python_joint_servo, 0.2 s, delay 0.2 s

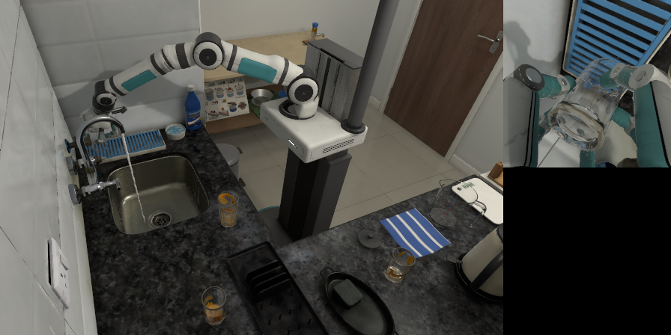R joints 25 64 55 -24 39 -61, 767 -404 971, 26 -40 -88, 65 75 -15, 56, tips 0 -34 144, 36 -13 145, 21 33 145, -20 28 144, -35 -12 144. Torso joints 763. Base. Camera 797 886 1804, -39 -64 -66, -87 49 5
arm.servo_j([0.442, 1.109, 0.961, -0.415, 0.675, -1.061])
arm.gripper.move(0.056)
arm.move_thumb(0.000, -0.034, 0.144)
arm.move_index(0.036, -0.013, 0.145)
arm.move_middle(0.021, 0.033, 0.145)
arm.move_ring(-0.020, 0.028, 0.144)
arm.move_little(-0.035, -0.012, 0.144)
torso.move(0.763)
base.move(0.000, 0.000, 0.000)

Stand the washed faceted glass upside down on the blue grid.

arm.servo_j([0.451, 1.157, 0.913, -0.363, 0.695, -1.107])
arm.gripper.move(0.041)
arm.move_thumb(0.000, -0.012, 0.134)
arm.move_index(0.007, 0.010, 0.127)
arm.move_middle(0.015, -0.004, 0.128)
arm.move_ring(-0.006, -0.004, 0.125)
arm.move_little(-0.011, -0.001, 0.133)
